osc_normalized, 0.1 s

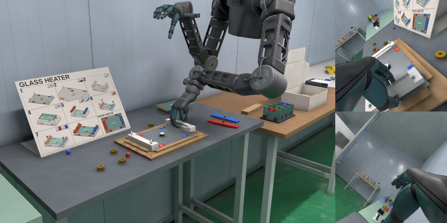R 419 41 449, 46 54 -70, 44 54 71, 96, tips 15 -12 123, 21 106 124, 4 106 125, -13 107 122. L 379 121 47, 1 2 -100, -87 -50 -2, 29, tips 15 -25 124, 23 -68 125, 6 -68 125, -10 -42 56. Base. Camera 746 1420 546, -22 -92 -31, -97 24 0

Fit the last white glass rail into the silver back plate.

[0.000, 0.000, 0.000, 0.000, 0.000, 0.000, -1.00, 0.000, 0.000, 0.000, 0.000, 0.000, 0.000, 0.000, 0.000, 0.000, 0.000, 0.000, 0.000, 0.001, -0.001, -0.024, 0.000, 0.000, 0.000, 0.71, 0.000, 0.000, 0.000, 0.000, 0.000, 0.000, 0.000, 0.000, 0.000, 0.000, 0.000, 0.000, 0.000, 0.000, 0.000]
